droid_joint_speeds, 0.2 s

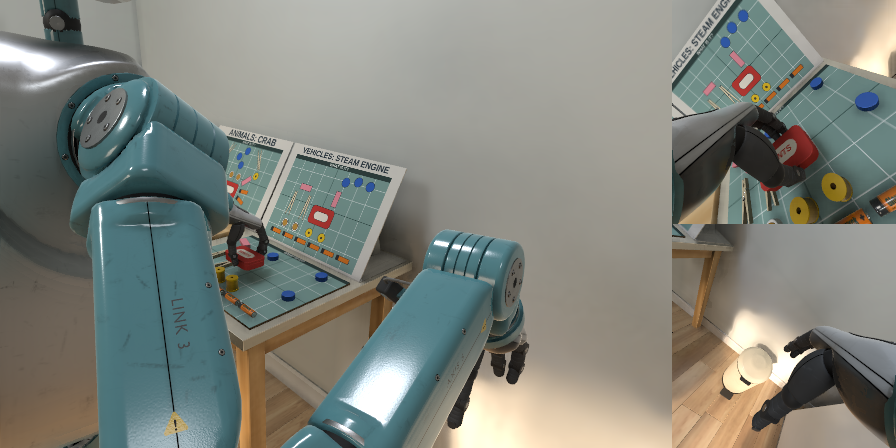R joints -28 47 43 132 57 -73 9, 351 -444 884, 0 0 -100, 100 0 0, 96, tips 15 -12 123, 21 106 124, 4 106 125. L joints 61 54 -82 124 22 -74 79, 457 201 801, 0 0 -100, -100 -1 0, 50, tips 15 -14 124, 23 -79 125, 6 -79 125. Torso joints 266. Base. Camera -80 -613 1242, 67 66 -34, 71 -70 4

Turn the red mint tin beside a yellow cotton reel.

[0.00, 0.00, 0.00, 0.00, 0.00, 0.00, 0.00, 0.00, 0.000, 0.000, 0.000, 0.000, 0.000, 0.000, 0.000, 0.000, 0.000, -0.01, 0.00, 0.00, 0.00, -0.01, 0.00, 0.02, 0.63, 0.000, 0.000, 0.000, 0.000, 0.000, 0.000, 0.000, 0.000, 0.000, 0.000, 0.000, 0.000, 0.00]
